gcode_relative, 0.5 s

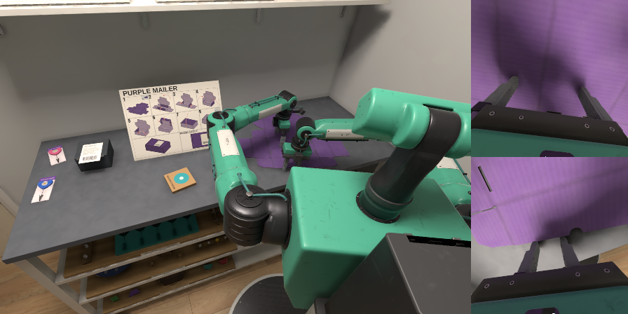R 504 63 15, -3 9 -100, 6 -99 -10, 38. L 718 98 15, 0 0 -100, -99 -14 0, 110. Base. Camera -259 271 747, 74 3 -67, 8 -100 4

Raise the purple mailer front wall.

T1 G91 G1 X2.6 Y-0.8 Z5.2 A-1.2 B-8.8 C7.6 S38.0
T2 G91 G1 X0.0 Y-0.4 Z0.0 A0.0 B0.0 C0.0 S110.0
